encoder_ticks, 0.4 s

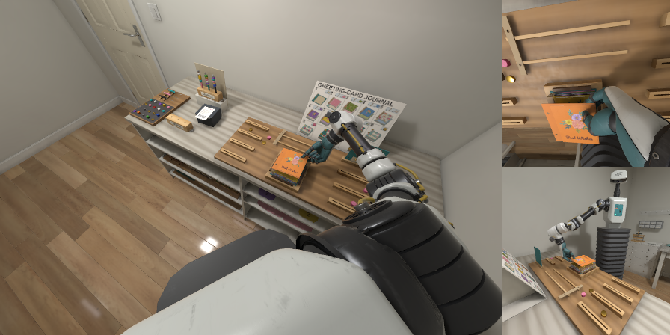R joints 10 53 74 82 -92 88, 395 -458 123, 16 91 -38, -6 -38 -92, 0, tips 19 56 116, 24 68 126, 6 68 126, -10 40 66, -21 39 60. Torso joints 441. Base. Head -25 55. Camera 57 -37 733, 52 -24 -82, -42 -91 0
2166,2654,2891,2984,1007,3047,0,19,56,116,24,68,126,6,68,126,-10,40,66,-21,39,60,441,0,0,2048,1763,2674

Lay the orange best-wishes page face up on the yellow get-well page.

2171,2644,2869,2980,1010,3040,0,20,65,110,23,63,125,6,64,125,-10,41,66,-21,39,59,441,0,0,2048,1763,2674
